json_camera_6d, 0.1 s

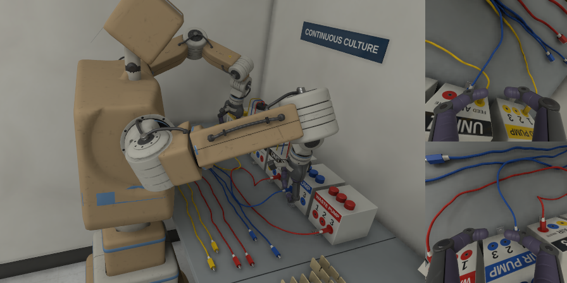R 228 160 949, -9 77 64, -10 -64 76, 24, tips 0 -20 130, 0 20 131. L 68 -49 1329, -18 78 60, -73 -51 44, 25, tips 0 21 130, 0 -20 131. Base. Camera 635, 7 -89 -46
{"right": {"position": [0.228, 0.160, 0.949], "rotation": [-0.991, -0.009, -0.133, -0.097, -0.643, 0.760], "gripper": 0.024, "thumb": [0.000, -0.020, 0.130], "index": [0.000, 0.020, 0.131]}, "left": {"position": [0.068, -0.049, 1.329], "rotation": [-0.655, 0.363, -0.662, -0.734, -0.514, 0.444], "gripper": 0.025, "thumb": [0.000, 0.021, 0.130], "index": [0.000, -0.020, 0.131]}, "base": [0.000, 0.000, 0.000]}

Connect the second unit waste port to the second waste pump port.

{"right": {"position": [0.220, 0.170, 0.928], "rotation": [-0.997, -0.059, -0.042, 0.003, -0.616, 0.788], "gripper": 0.025, "thumb": [0.000, -0.021, 0.130], "index": [0.000, 0.021, 0.131]}, "left": {"position": [0.050, -0.054, 1.336], "rotation": [-0.520, 0.432, -0.737, -0.835, -0.440, 0.331], "gripper": 0.024, "thumb": [0.000, 0.021, 0.130], "index": [0.000, -0.020, 0.131]}, "base": [0.000, 0.000, 0.000]}
